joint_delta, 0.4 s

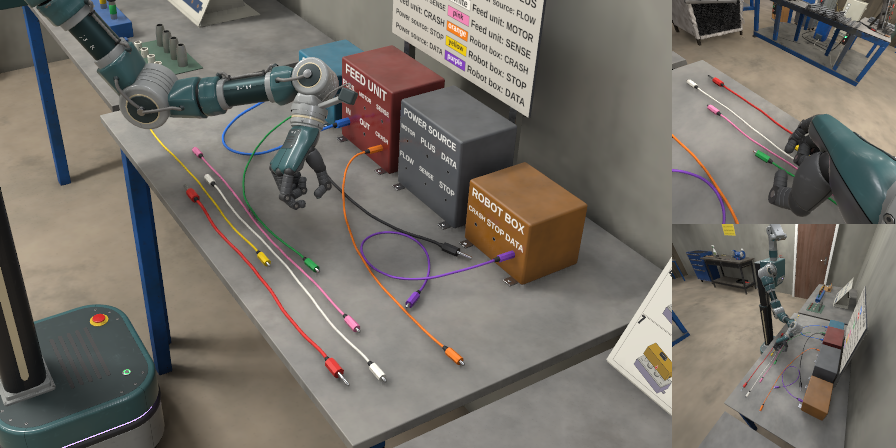R joints 28 14 36 74 -47 -105 123, 401 -573 103, 14 -36 -92, -97 -26 -4, 13, tips 17 27 106, 17 67 108, 7 44 74, -10 40 66, -21 39 59. Torso joints 808. Base. Camera -222 -1772 989, 40 72 -57, 87 -49 0

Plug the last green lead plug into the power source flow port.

R526550541296493590640499t500501500i500501500m500500500r500501499l500500500 B500500500
